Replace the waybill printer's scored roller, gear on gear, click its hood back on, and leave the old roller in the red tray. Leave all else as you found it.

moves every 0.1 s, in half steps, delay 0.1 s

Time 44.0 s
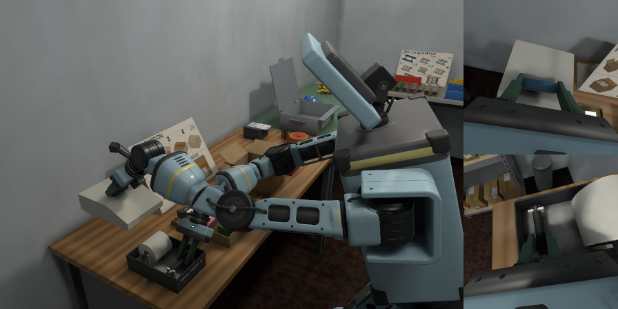C525 R458702481463574444416500554029e544644548 L409643499440571538553500585064e503624436

hold
hold
hold
hold
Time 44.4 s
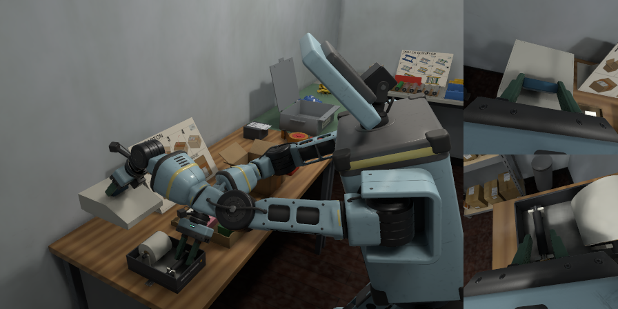C525 R458702481463574444416500554036e544644548 L409642499440571538553500585064e503624436

hold
R502480499
R503458500500500500504
R508440509
R517432517502500499504 L504500499
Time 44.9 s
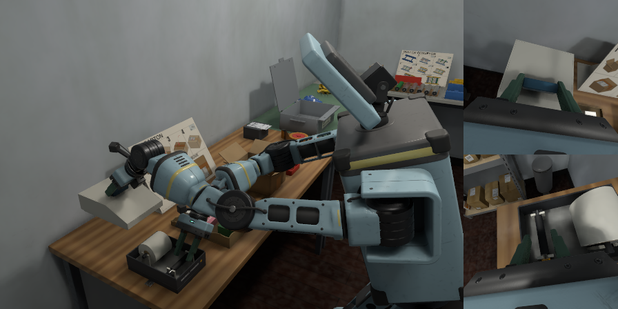C525 R458696481463574444416500554040e543642551 L409642499440571538553500585064e503624436

R528424529 L519502494
R540428537500498500505 L539504487
R551442546 L560508480
R556454552499500498504 L575510477
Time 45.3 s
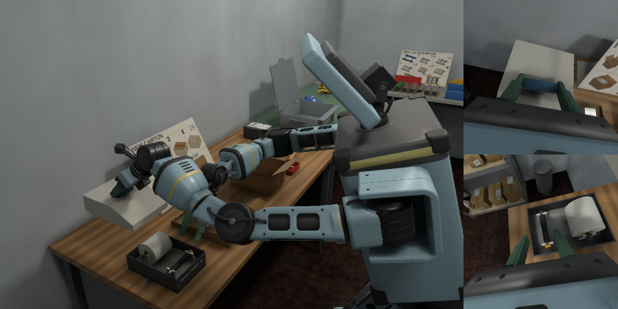C525 R465680488463574444416499554049e545633564 L414643497440571537553500585064e503629431

R561468558 L584516475
R566482564499498498505 L590522472
R568494566e554488577 L584540475
R566498564 L574560478
